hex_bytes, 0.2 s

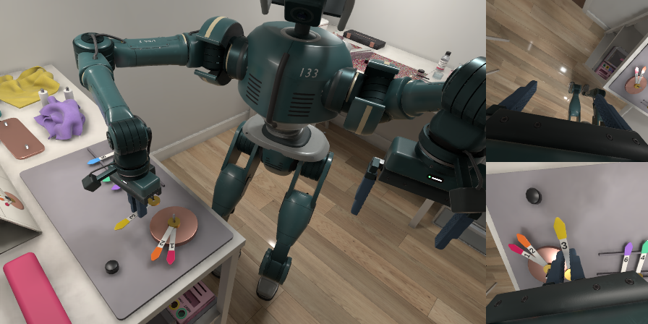R -172 589 493, 0 100 0, -81 0 59, 11. L 268 342 300, 0 100 0, -90 0 43, 110. Base. Camera 664, 8 65 76, 99 -12 0

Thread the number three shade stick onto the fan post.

8846AB8067E97FA7F3FF6800800800800800800000800800800
